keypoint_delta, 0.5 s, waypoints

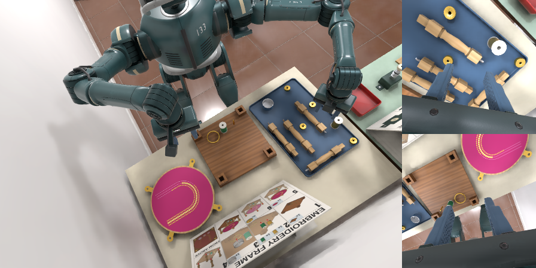R -166 635 261, 0 100 0, -96 0 -27, 48. L 296 850 410, 1 100 1, 82 0 -57, 48. Base. Camera 982, -17 91 38, 98 18 0

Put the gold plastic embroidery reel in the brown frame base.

R500500500500500500500499500 L564547498511500520492501478 B500500500
